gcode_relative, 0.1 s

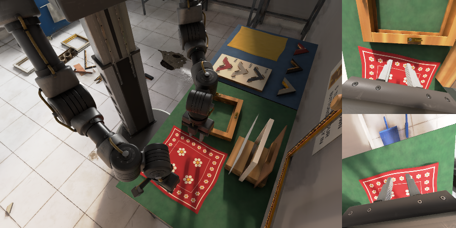R 506 -190 47, 3 -1 -100, -96 -29 -3, 36. L 435 33 47, 3 -1 -100, 96 29 2, 36. Base. Camera 693 -264 741, -48 33 -81, 62 78 -5

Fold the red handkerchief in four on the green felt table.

T1 G91 G1 X3.0 Y-0.1 Z-7.6 A0.0 B0.6 C0.0 S35.6
T2 G91 G1 X2.0 Y1.0 Z-7.5 A0.3 B0.6 C-0.1 S35.6
